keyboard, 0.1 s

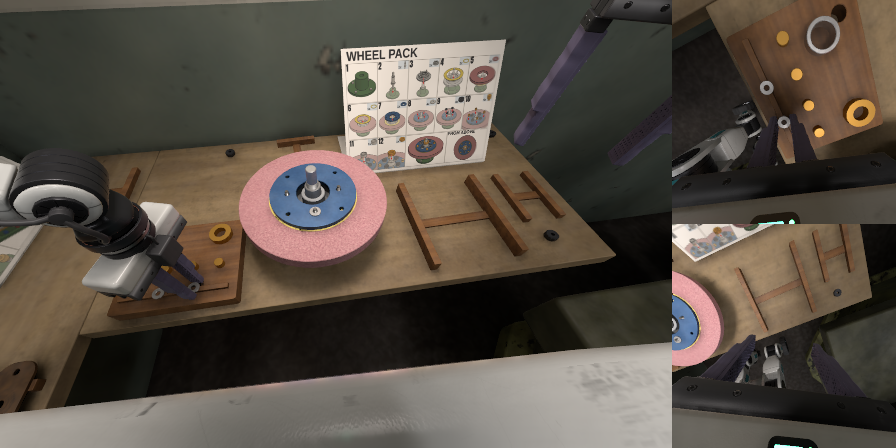R 290 180 256, 0 100 0, 93 0 -36, 96. L -271 432 170, -1 100 0, 11 0 99, 20. Base. Head -5 54. Camera 481, 0 81 59, 100 0 0

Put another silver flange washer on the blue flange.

L> d2 r11 w2 x20
